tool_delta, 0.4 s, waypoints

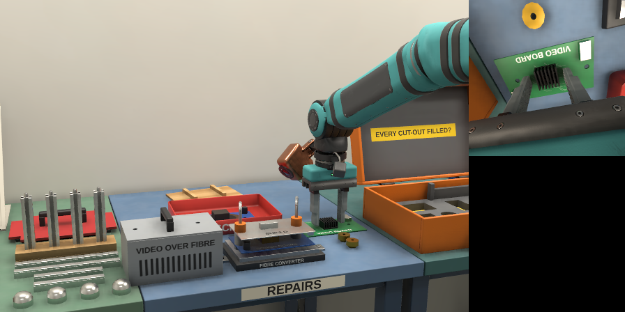R 208 431 1243, 0 100 0, -95 0 -30, 52. Camera 454, 0 23 97, 100 0 0

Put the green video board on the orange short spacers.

R500500505
